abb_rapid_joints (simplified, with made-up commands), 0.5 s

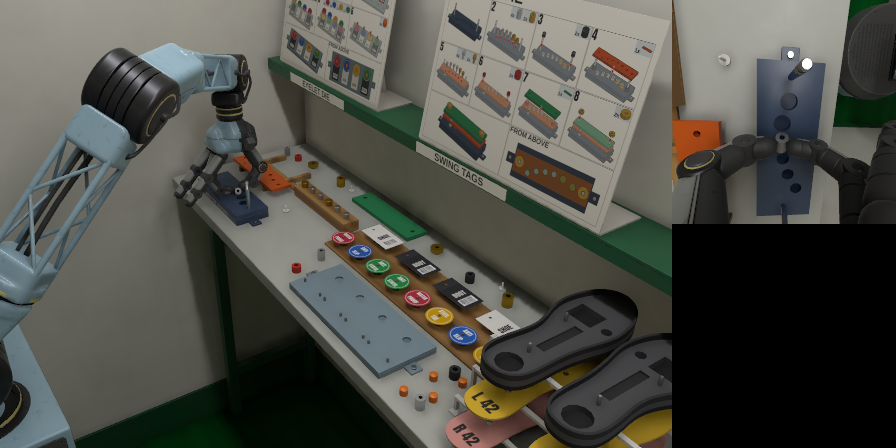R joints 5 40 49 82 -32 79 -129, 703 292 31, -7 -11 -99, -100 6 6, 11, tips 0 -21 157, 30 124 158, 0 13 160, -30 124 157. Torso joints 258. Base. Camera 68 -1015 783, 50 70 -51, 81 -58 -1
MoveAbsJ [4.7,39.7,49.2,82.2,-31.8,79.2,-128.9], v10, fine, tool0;
g_MoveTo 10.5;
Set_thumb [0.0,-20.9,157.4];
Set_index [30.3,123.5,158.1];
Set_middle [0.0,13.0,159.7];
Set_ring [-30.3,124.5,157.2];
Set_torso [257.9];
Set_base [0.0,0.0,0.0];

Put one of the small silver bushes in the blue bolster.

MoveAbsJ [4.6,39.2,49.4,81.2,-31.3,80.5,-129.4], v30, fine, tool0;
g_MoveTo 5.3;
Set_thumb [0.0,-17.9,156.4];
Set_index [30.3,117.5,163.1];
Set_middle [0.0,11.0,158.7];
Set_ring [-30.3,112.9,165.9];
Set_base [0.1,0.0,0.0];
